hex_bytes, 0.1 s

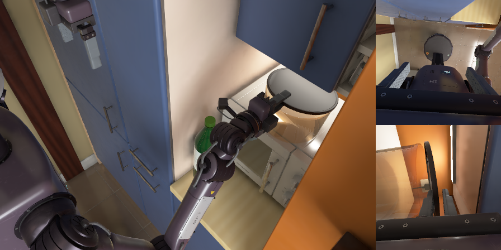R 256 596 586, 77 -2 63, -2 -100 -1, 16. L -225 406 545, 0 100 0, 66 0 -75, 110. Camera 1040, 0 77 64, 100 0 0

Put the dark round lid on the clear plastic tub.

8067F57D482E803802C8F8047FE801800800800000
